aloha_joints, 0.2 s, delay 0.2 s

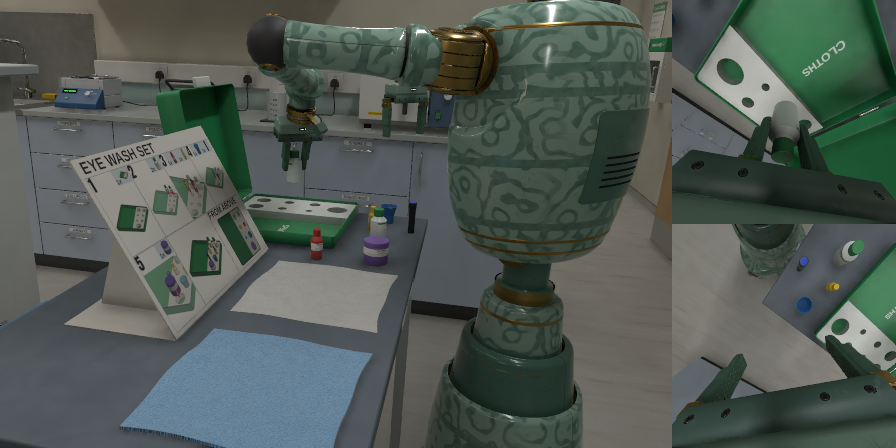R joints 108 14 -99 102 -110 99 -124, 411 -8 1052, 0 0 -100, 0 100 0, 110. L joints 105 55 -114 109 97 -71 63, 506 268 973, 28 -6 -96, 24 97 1, 36. Torso joints 356. Base. Camera -638 1033 1249, 75 -59 -30, -61 -79 3
[1.836, 0.963, -1.982, 1.900, 1.698, -1.245, 1.103, 0.33, 1.887, 0.251, -1.726, 1.775, -1.916, 1.720, -2.173, 1.00, 0.356, 0.000, 0.000, 0.000]

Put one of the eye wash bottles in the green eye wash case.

[1.778, 0.750, -1.947, 1.526, 1.772, -1.244, 1.169, 0.29, 1.887, 0.251, -1.726, 1.775, -1.916, 1.720, -2.173, 1.00, 0.356, 0.000, 0.000, 0.000]
